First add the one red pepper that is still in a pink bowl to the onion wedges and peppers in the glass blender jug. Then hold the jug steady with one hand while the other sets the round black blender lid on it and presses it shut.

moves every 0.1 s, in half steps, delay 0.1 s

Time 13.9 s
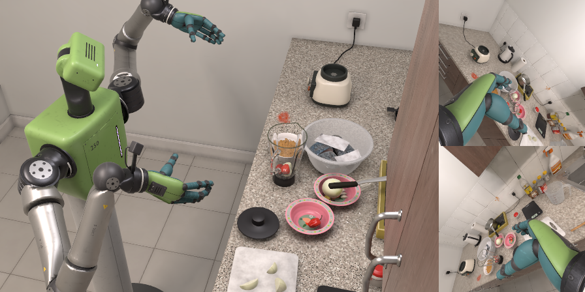C540 R475734505550529581575532442096t515488623i521606624m504606625r487607622l472604602e397784448 L481719648551530419423475442096t515512623i521394624m504394625r487393622l472396602e399763714

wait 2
Li501500500r500511501l500502501
Li502500500m501500500r500542494l502524507
Li502500500m502500500r502563467l506554496
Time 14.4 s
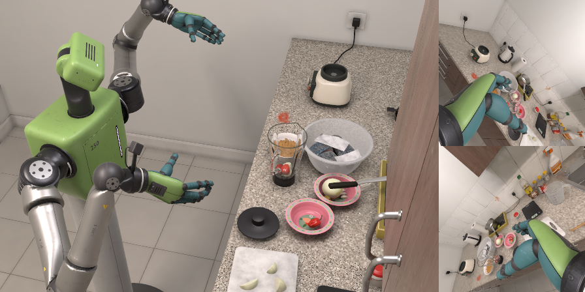C540 R475734505550529581575532442096t515488623i521606624m504606625r487607622l472604602e397784448 L481719648551530419423475442096t515512623i521394624m504394625r487396622l472396603e399763714

Lr503551448l507561468
Ll505539455
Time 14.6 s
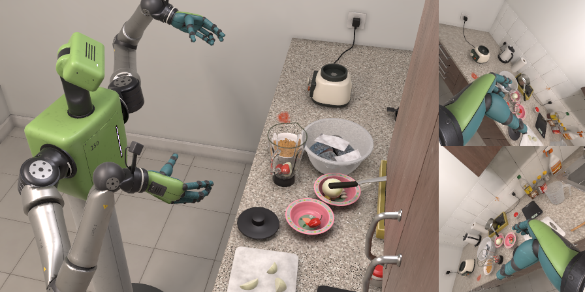C540 R475734505550529581575532442096t515488623i521606624m504606625r487607622l472604602e397784448 L481719648551530419423475442096t515512623i523395624m505394625r488437614l474423609e399763714

Ll501511465
Ll500499484
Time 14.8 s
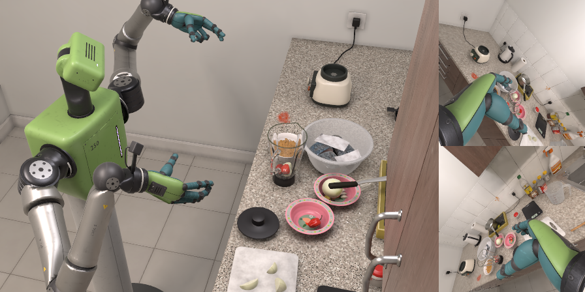C540 R475734505550529581575532442096t515488623i521606624m504606625r487607622l472604602e397784448 L481719648551530419423475442096t515512623i523394624m506394625r490460575l479462577e399763714

Li501502501r500499495l500499494
L503504494t500494501i501509501m500506500l501500497
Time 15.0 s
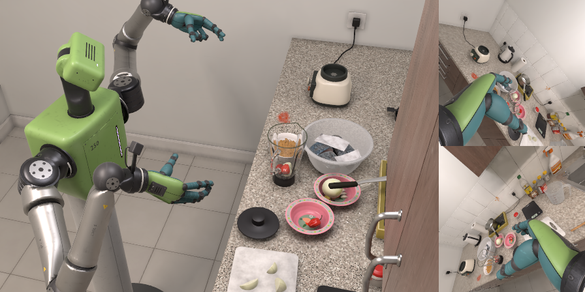C540 R475734505550529581575532442096t515488623i521606624m504606625r487607622l472604602e397784448 L481719648551530419423475442096t515512623i523394624m506394625r490461571l478461563e399763714

L508510487t500489501i500514501m500512500
L521520473t500489501i500512500m500512500r500500499
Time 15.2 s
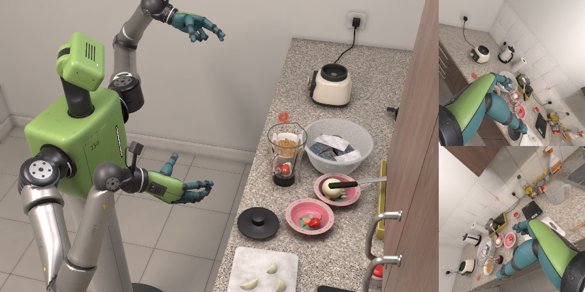C540 R475734505550529581575532442096t515488623i521606624m504606625r487607622l472604602e397784448 L482719647551530419423475442096t515511623i524398625m506395625r490460567l479461560e399763714

L538530458502498500500t500488500i500510500m500512500
L556534449t500487500i500511500m500512500
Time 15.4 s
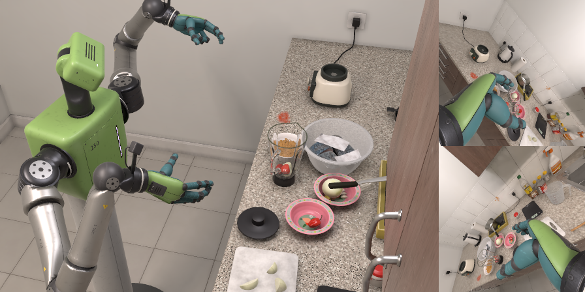C540 R475734505550529581575532442096t515488623i521606624m504606625r487607622l472604602e397784448 L484721645551530419423475442081t515502624i524408626m506404625r490460566l479461560e400762715

L571532441502498502500t500487500i500510500m500512500
L575532440502498502500t500494500i500502500m500502500l500500499
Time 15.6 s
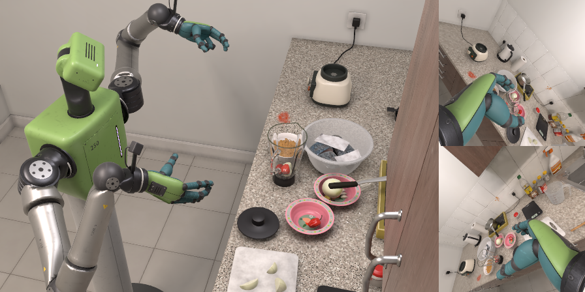C540 R475734505550529581575532442096t515488623i521606624m504606625r487607622l472604602e397784448 L490725639552531420423475441068t515495624i524414626m506411625r490460566l479461560e405758715

L572536435504498503500t501480498i499509499m500509498r500500497l500500498e607472494
L567540432504498503500t500497500i500502500m500504500r499500500l500499500e622488487
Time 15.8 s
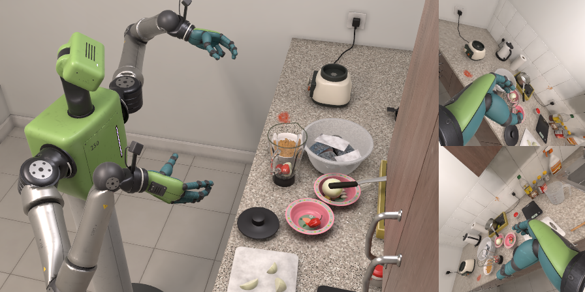C540 R475734505550529581575532442096t515488623i521606624m504606625r487607622l472604602e397784448 L498729633552532421424475440056t515489624i524419626m506417625r490460566l479461560e414753715

L561544431502496502500t501488499i500508499m500508499r500500499l500500499e630504476
L555550428504494503500t499507501i501498500m500499501r500500501l500500501
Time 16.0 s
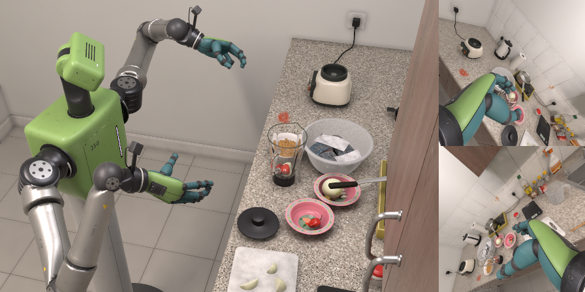C540 R475734505550529581575532442096t515488623i521606624m504606625r487607622l472604602e397784448 L506733625552534422425475439042t516479624i523423625m506421624r490460565l479461559e427752714

L551554426504494503500i500498500
L547558427506494503500r500500501
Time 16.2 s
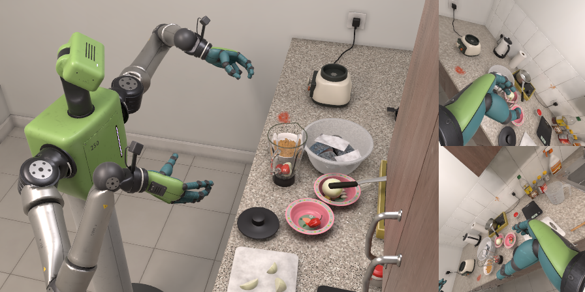C540 R475734505550529581575532442096t515488623i521606624m504606625r487607622l472604602e397784448 L512739618553536423426475437040t516479624i524425625m506423625r490460565l479461559e443754710

L541558428505494505500t500503500
L533564425507492505500
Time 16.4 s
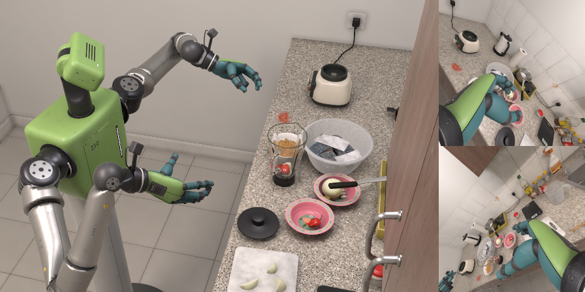C540 R475734505550529581575532442096t515488623i521606624m504606625r487607622l472604602e397784448 L517745610554538425428475435049t515485625i524421625m506421625r490460566l479461559e458760703

L525570427509492506500e592548414
L519574428509490508500e576542414
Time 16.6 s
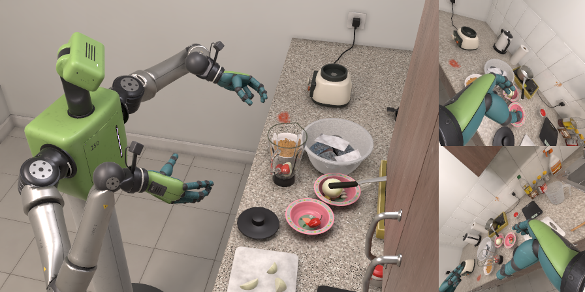C540 R475734505550529581575532442096t515488623i521606624m504606625r487607622l472604602e397784448 L521752602555541427430475433050t515486625i524421625m506420625r490460566l479461560e471767693

L518574432511488508500e566540410
L524570429512488510500e561538403
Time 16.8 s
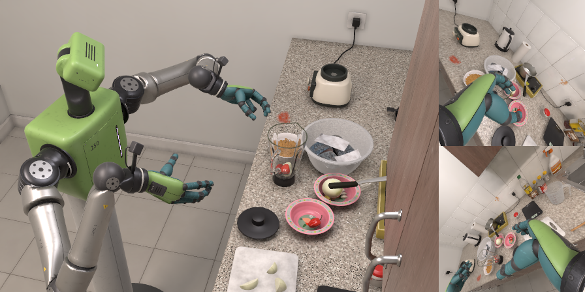C540 R475734505550529581575532442096t515488623i521606624m504606625r487607622l472604602e397784448 L523760594556545431433476430050t515486625i524421625m506420625r490460566l479461560e479772684

L539562428512486510500e554530402
L547556427514486511500
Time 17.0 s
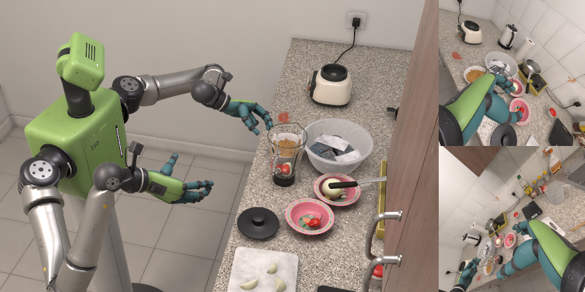C540 R475734505550529581575532442096t515488623i521606624m504606625r487607622l472604602e397784448 L526768586558550436437477426050t515486625i524421625m506420625r490460566l479461560e486776673

L549554427516486511500
L551558428516484513500
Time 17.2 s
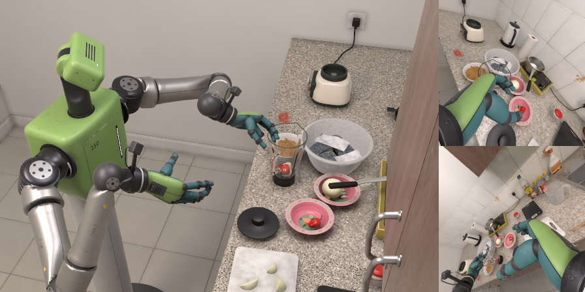C540 R475734505550529581575532442096t515488623i521606624m504606625r487607622l472604602e397784448 L531775579559556442442479421050t515486625i524421625m506420625r490460566l479461560e491779662

L550558432516484513500
L549562439518482513500e518504410
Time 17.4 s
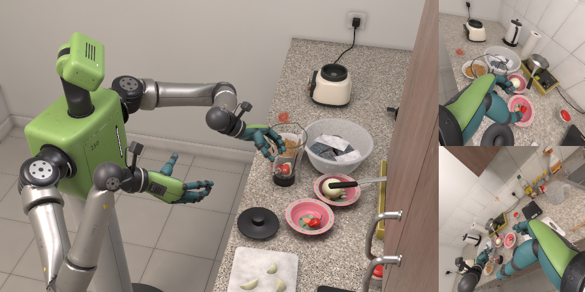C540 R475734505550529581575532442096t515488623i521606624m504606625r487607622l472604602e397784448 L537781571559562449448481417050t515486625i524421625m506420625r490460566l479461560e495781651

L550568446518482513500e513502415
L550572456518482513500e505508422
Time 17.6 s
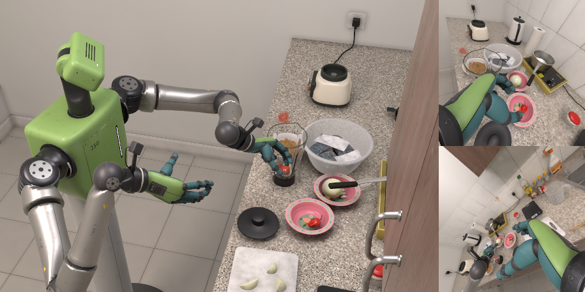C540 R475734505550529581575532442096t515488623i521606624m504606625r487607622l472604602e397784448 L542788564559569458455484412050t515486625i524421625m506420625r490460566l479461560e497782640

L547576465518484513500e500512427
L545578473518484511500e496512432
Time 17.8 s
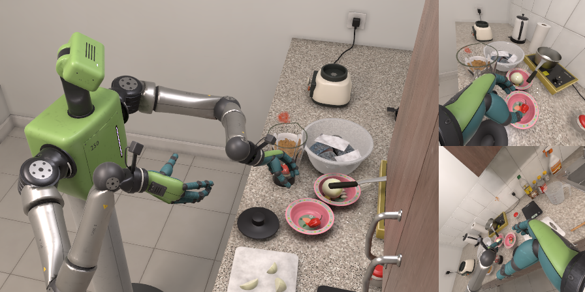C540 R475734505550529581575532442096t515488623i521606624m504606625r487607622l472604602e397784448 L548797559558575467462489408050t515486625i524421625m506420625r490460566l479461560e498782631

L544582481516484513500e493514434
L541580489516484513500e490512439
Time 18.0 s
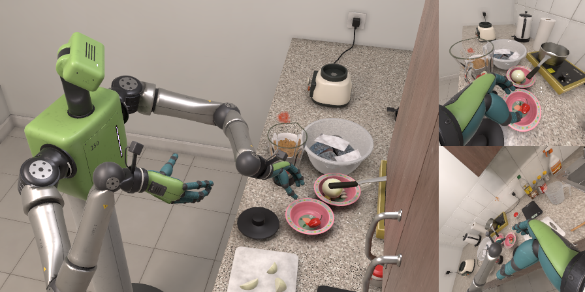C540 R475734505550529581575532442096t515488623i521606624m504606625r487607622l472604602e397784448 L553805556556579476468494405050t515486625i524421625m506420625r490460566l479461560e497784623

L536574494514486511500
L527558495511488508500
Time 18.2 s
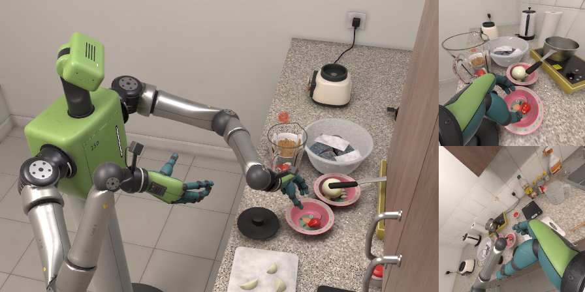C540 R475734505550529581575532442096t515488623i521606624m504606625r487607622l472604602e397784448 L557814555553583485474498403050t515486625i524421625m506420625r490460566l479461560e496785616

L519540497507492505500
L510520500504496503500
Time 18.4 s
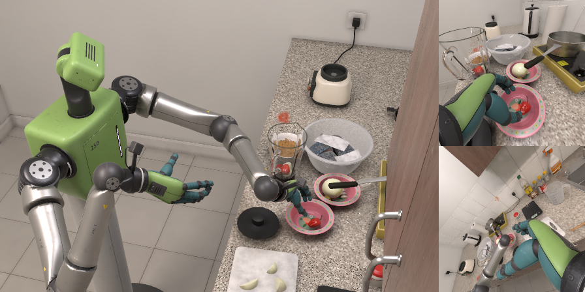C540 R475734505550529581575532442096t515488623i521606624m504606625r487607622l472604602e397784448 L560821554551586491479502402050t515486625i524421625m506420625r490460566l479461560e495786610

L504508501
hold
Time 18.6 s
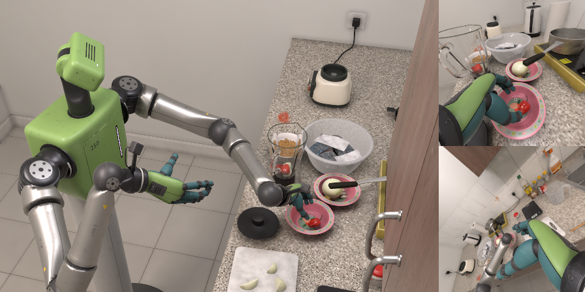C540 R475734505550529581575532442096t515488623i521606624m504606625r487607622l472604602e397784448 L562824554550586493481504402050t515486625i524421625m506420625r490460566l479461560e494787608

L500500500
hold
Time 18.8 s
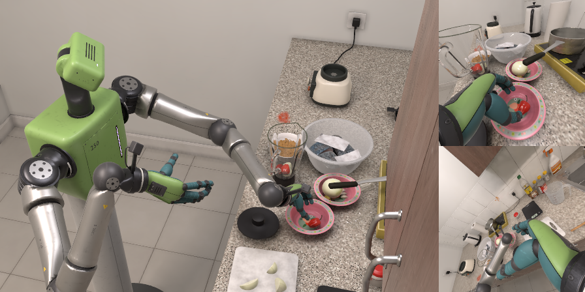C540 R475734505550529581575532442096t515488623i521606624m504606625r487607622l472604602e397784448 L562824554550586493481503402050t515486625i524421625m506420625r490460566l479461560e494787608

L502504500
L506512499
L513524498
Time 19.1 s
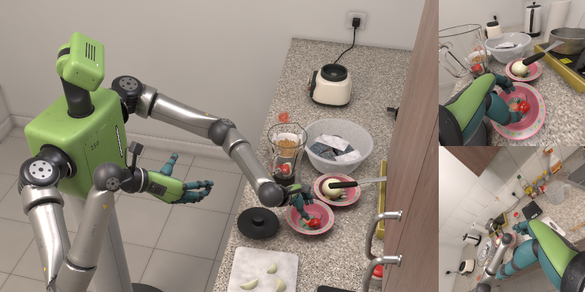C540 R475734505550529581575532442096t515488623i521606624m504606625r487607622l472604602e397784448 L562824554550586493481503402050t515486625i524421625m506420625r490460566l479461560e494787608

L519536497
L521540498
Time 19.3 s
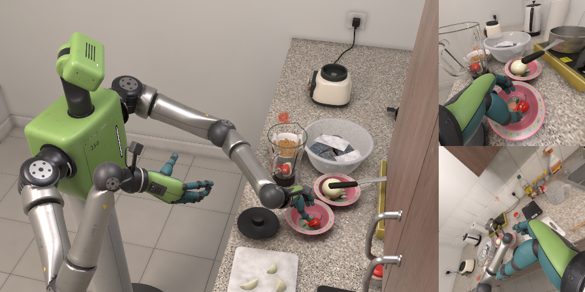C540 R475734505550529581575532442096t515488623i521606624m504606625r487607622l472604602e397784448 L563827554550586493481503402050t515486625i524421625m506420625r490460566l479461560e493787606

L519540497
L514532498
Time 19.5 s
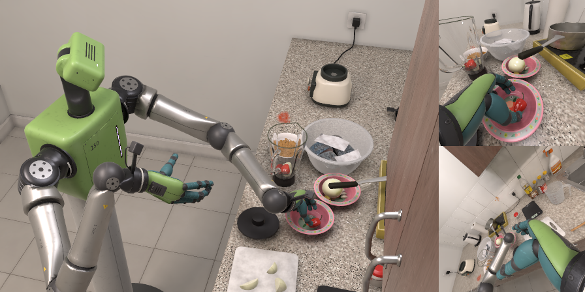C540 R475734505550529581575532442096t515488623i521606624m504606625r487607622l472604602e397784448 L566831554550586493481503402050t515486625i524421625m506420625r490460566l479461560e492789604

L510524500
L508514499
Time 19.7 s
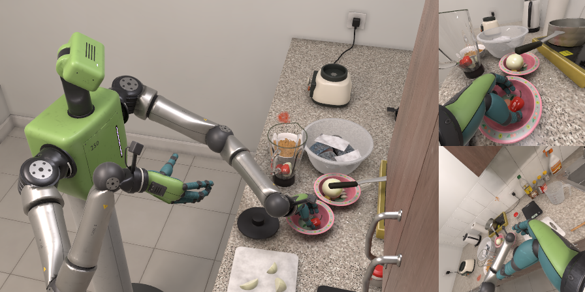C540 R475734505550529581575532442096t515488623i521606624m504606625r487607622l472604602e397784448 L567835554550587493481503402050t515486625i524421625m506420625r490460566l479461560e491790602

hold
hold
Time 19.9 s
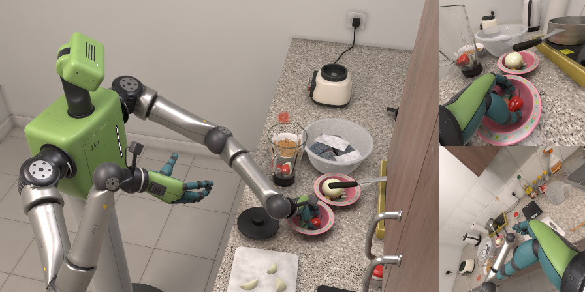C540 R475734505550529581575532442096t515488623i521606624m504606625r487607622l472604602e397784448 L568837554550586493481503402050t515486625i524421625m506420625r490460566l479461560e491790601

hold
Lt500499500m500501500
